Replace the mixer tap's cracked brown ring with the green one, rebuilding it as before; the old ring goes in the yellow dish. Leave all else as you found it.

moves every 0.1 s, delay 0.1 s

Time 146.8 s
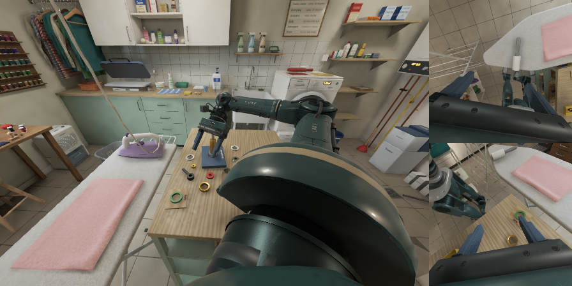C533 R490578355462571441416500554076e571536342 L373534210500600499552501585110e418487150 E442533

hold
hold
hold
hold
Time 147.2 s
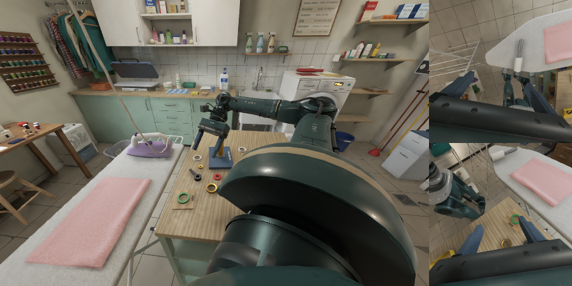C533 R489578356462571441416500554076e570536343 L373534211500600499552501585110e418487151 E442533

hold
hold
hold
hold
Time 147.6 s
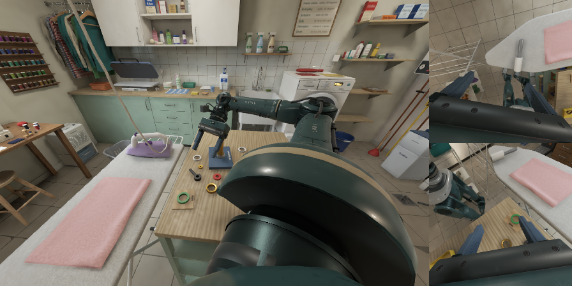C533 R489578356462571441416500554076e570536343 L373534211500600499552501585110e418487151 E442533

R494511502500499500500
R489523503500498500500
R484534505500495500500
R480540507500493500500
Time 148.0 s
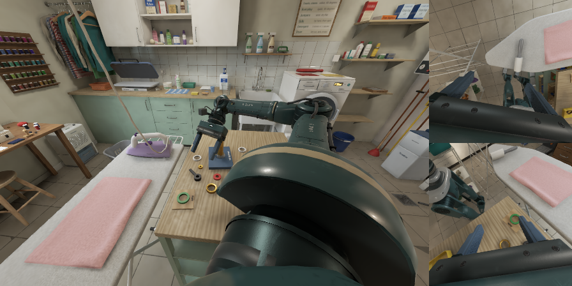C533 R486584356463571440415500552076e565538346 L373534211500600499552501585110e418487151 E442533

R479544507500492500500
R479544506500492500500
R479543506501492500500
R480541506501493500500
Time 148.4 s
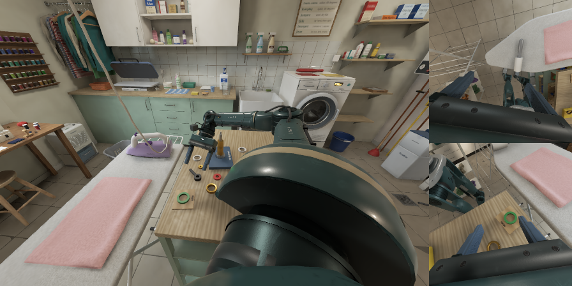C533 R477603359471570435409500541076e551547352 L373534211500600499552501585110e418487151 E442533

R483536505501495500500
R486529504500496500500
R490521503
R493514502501499499500
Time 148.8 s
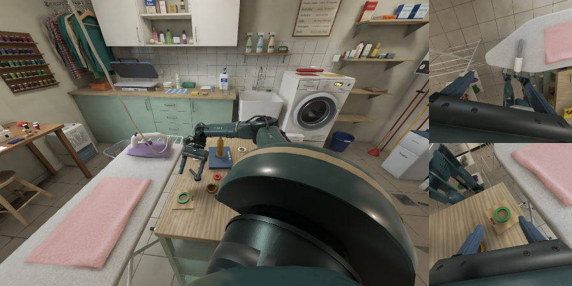C533 R470617361476570433406500534076e539555354 L373534211500600499552501585110e418487151 E442533

R497507502
hold
hold
R500500500
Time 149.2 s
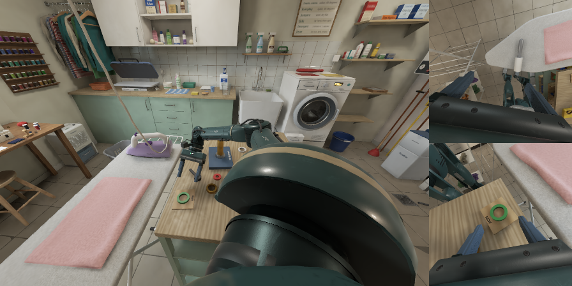C533 R469620361477571434406500534076e537555354 L373534211500600499552501585110e418487151 E442533

hold
hold
R499506490
R498514480
R495521475
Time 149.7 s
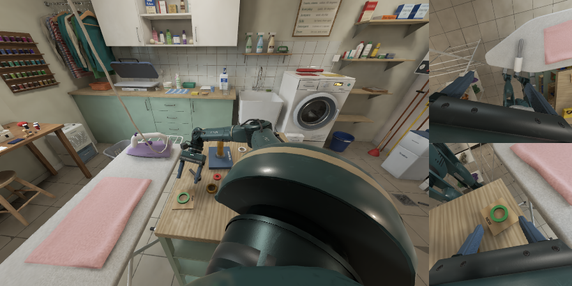C533 R469622357477571434406500534076e539556353 L373534211500600499552501585110e418487151 E442533

R492525474e499505499
R492523477
R494518483
R496513488
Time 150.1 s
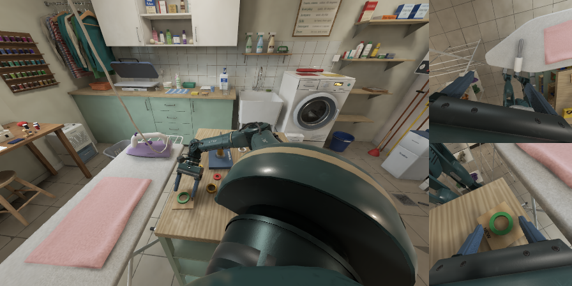C533 R466632348477571434406500534076e538558353 L373534211500600499552501585110e418487151 E442533

R497509492
R498504496
hold
hold
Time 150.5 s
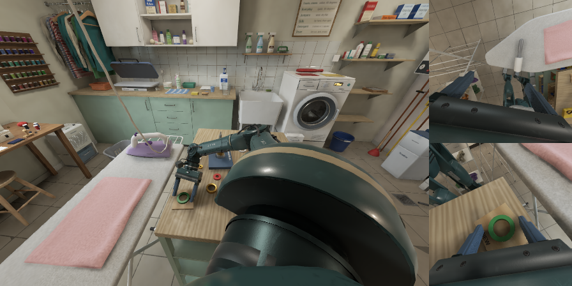C533 R465634346477571433406501534076e538559353 L373534211500600499552501585110e418487151 E442533

R500502500500500501500
hold
hold
R500500500
R500499500500500500468
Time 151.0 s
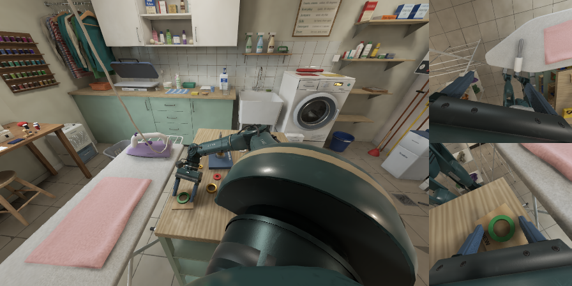C533 R465633346476571433406500534076e538559353 L373534211500600499552501585110e418487151 E442533

hold
hold
hold
R500500500
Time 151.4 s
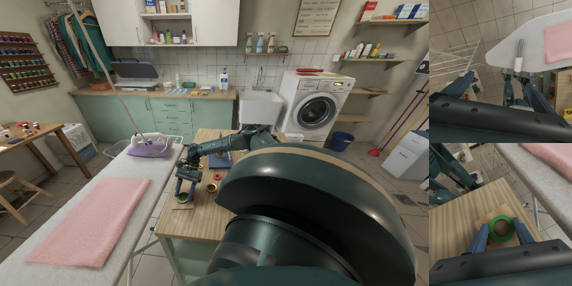C533 R465633346476571433406500534051e538559353 L373534211500600499552501585110e418487151 E442533

hold
hold
R500500500500500500492
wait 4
R500492500
R501482503502502499500
R506473512511513495500
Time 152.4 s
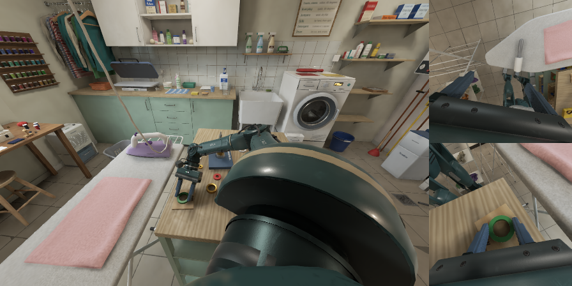C533 R465631346476571434406500534050e540557353 L373534211500600499552501585110e418487151 E442533

R511468521520524489500
R515468528523533484500
R515470532522538481500
R516473535518542479500
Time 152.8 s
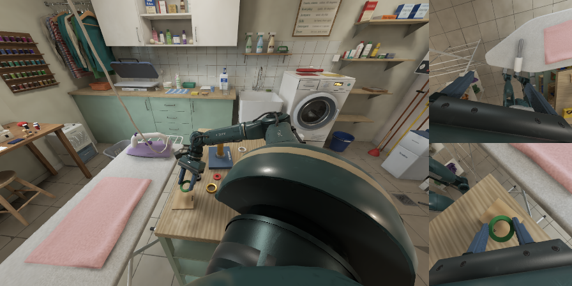C533 R470618355472590467425501566050e554545351 L373534211500600499552501585110e418487151 E442533

R517474536514544479500
R518475537508546480500
R518476538504548483500
R519476538501549487500
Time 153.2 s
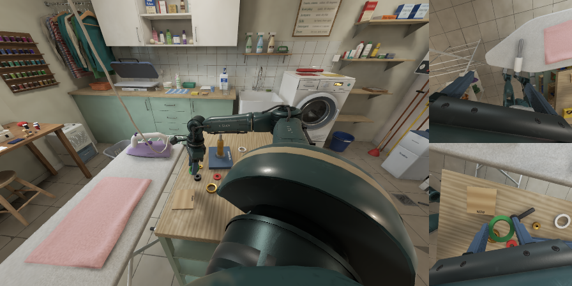C533 R477607371490599497481501598050e554543351 L373534211500600499552501585110e418487151 E442533

R521476538500550492500
R522475538500551498500
R523475538502550503500
R524475537507549508500
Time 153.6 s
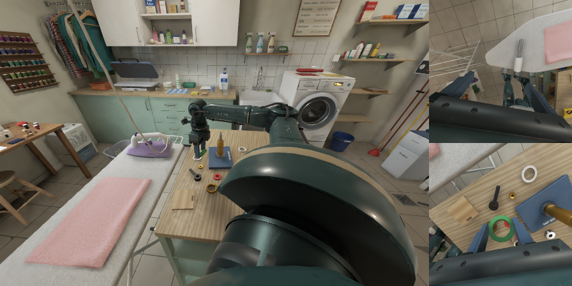C533 R486597387498600501552500585050e554542351 L373534211500600499552501585110e418487151 E442533

R524476537512548510500
R524477537518546509500
R525477537522545508500
R526479537527542505500
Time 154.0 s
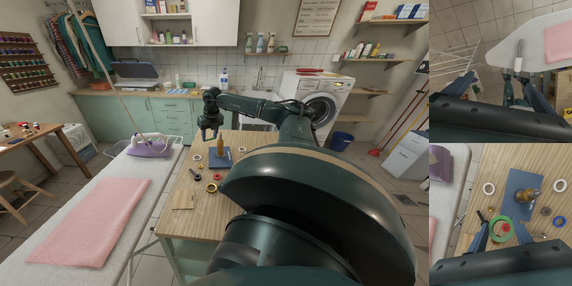C533 R496586404493597525595499532050e563539347 L373534211500600499552501585110e418487151 E442533

R526482537529540502500
R523490534527533499500
R518499528523526496500
R512508518516517496500
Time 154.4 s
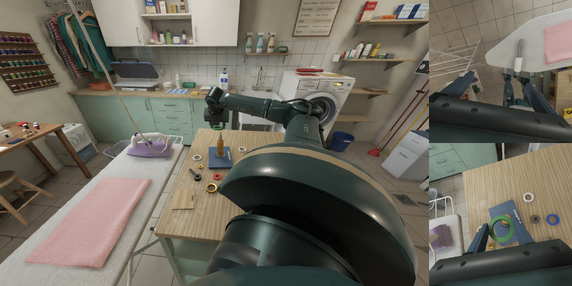C533 R506580419513579560598500478050e563539348 L373534211500600499552501585110e418487151 E442533

R506512508509509497500
R503508503504504498500
hold
hold
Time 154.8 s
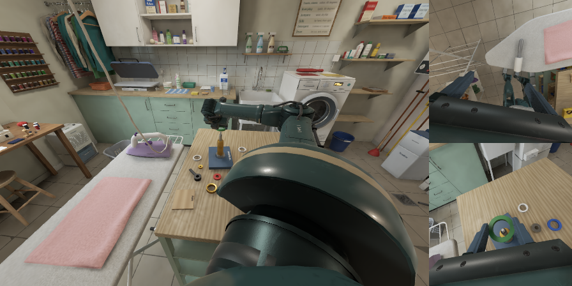C533 R508584422524571567594500466050e561540348 L373534211500600499552501585110e418487151 E442533

R500511500
R500521500
R500529500
R500531500
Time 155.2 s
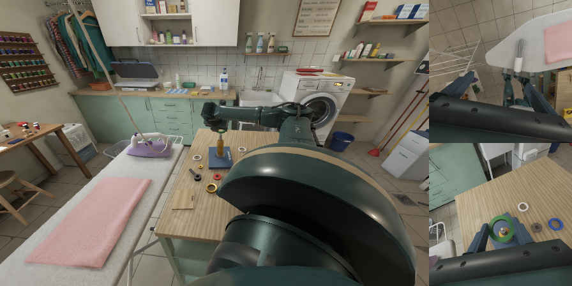C533 R508590422524571567594500466050e560541349 L373534211500600499552501585110e418487151 E442533

R500528499
R500521499
R500515500
R500511500
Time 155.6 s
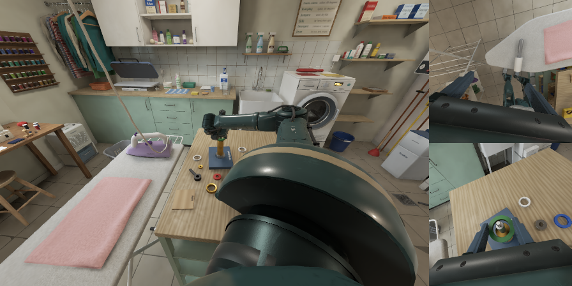C533 R508600422524571566594500466050e558543349 L373534211500600499552501585110e418487151 E442533

R500507500
R500504500
R500502500
hold
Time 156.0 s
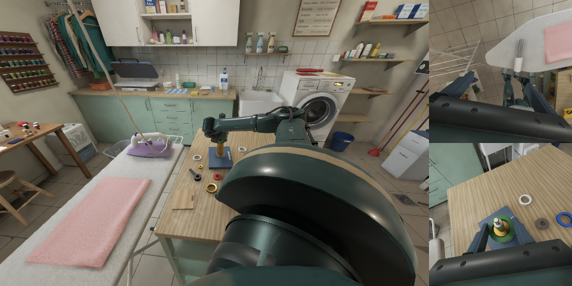C533 R508603422524571566594500466050e558544350 L373534211500600499552501585110e418487151 E442533

hold
hold
R500509500
R500518500
